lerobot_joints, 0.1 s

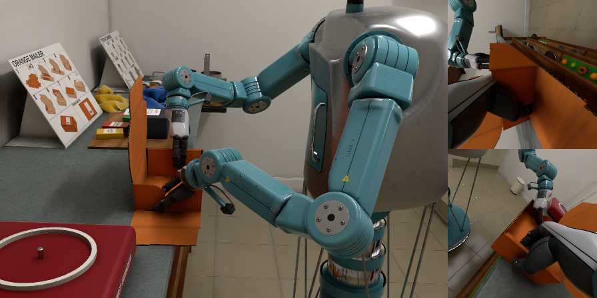R joints 49 26 -40 94 72 -86 -48, 473 -102 844, 0 -4 -100, -3 100 -4, 19, tips 16 32 123, 21 66 124, 4 67 124. L joints 25 38 -42 115 34 -42 -55, 502 116 818, 75 2 -66, -3 100 1, 0, tips 15 -37 125, 20 -50 123, 4 -51 125. Torso joints 273. Base. Camera 362 1126 1317, 0 -94 -33, -100 -1 4
{"right_j1.pos": 49.1, "right_j2.pos": 26.2, "right_j3.pos": -40.5, "right_j4.pos": 94.2, "right_j5.pos": 72.1, "right_j6.pos": -85.8, "right_j7.pos": -48.1, "right_grip.pos": 20, "right_thumb_x.pos": 15.7, "right_thumb_y.pos": 32.4, "right_thumb_z.pos": 122.8, "right_index_x.pos": 20.8, "right_index_y.pos": 65.7, "right_index_z.pos": 124.5, "right_middle_x.pos": 3.9, "right_middle_y.pos": 66.6, "right_middle_z.pos": 124.5, "left_j1.pos": 25.0, "left_j2.pos": 38.0, "left_j3.pos": -41.6, "left_j4.pos": 115.4, "left_j5.pos": 33.5, "left_j6.pos": -41.7, "left_j7.pos": -55.1, "left_grip.pos": 0, "left_thumb_x.pos": 14.7, "left_thumb_y.pos": -36.6, "left_thumb_z.pos": 124.6, "left_index_x.pos": 20.1, "left_index_y.pos": -50.2, "left_index_z.pos": 123.5, "left_middle_x.pos": 4.5, "left_middle_y.pos": -50.8, "left_middle_z.pos": 124.7, "t1.pos": 272.6, "forward.pos": 0.0, "left.pos": 0.0, "turn_left.pos": 0.0}

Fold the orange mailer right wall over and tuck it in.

{"right_j1.pos": 48.4, "right_j2.pos": 26.7, "right_j3.pos": -39.1, "right_j4.pos": 93.7, "right_j5.pos": 73.9, "right_j6.pos": -85.3, "right_j7.pos": -49.5, "right_grip.pos": 3, "right_thumb_x.pos": 16.7, "right_thumb_y.pos": 41.4, "right_thumb_z.pos": 120.8, "right_index_x.pos": 20.8, "right_index_y.pos": 54.7, "right_index_z.pos": 122.5, "right_middle_x.pos": 3.9, "right_middle_y.pos": 60.6, "right_middle_z.pos": 123.5, "left_j1.pos": 24.0, "left_j2.pos": 37.9, "left_j3.pos": -41.9, "left_j4.pos": 114.2, "left_j5.pos": 32.3, "left_j6.pos": -39.6, "left_j7.pos": -56.1, "left_grip.pos": 0, "left_thumb_x.pos": 16.1, "left_thumb_y.pos": -48.7, "left_thumb_z.pos": 121.1, "left_index_x.pos": 20.2, "left_index_y.pos": -47.9, "left_index_z.pos": 122.7, "left_middle_x.pos": 3.8, "left_middle_y.pos": -49.9, "left_middle_z.pos": 124.1, "t1.pos": 272.1, "forward.pos": 0.0, "left.pos": -0.1, "turn_left.pos": 0.0}
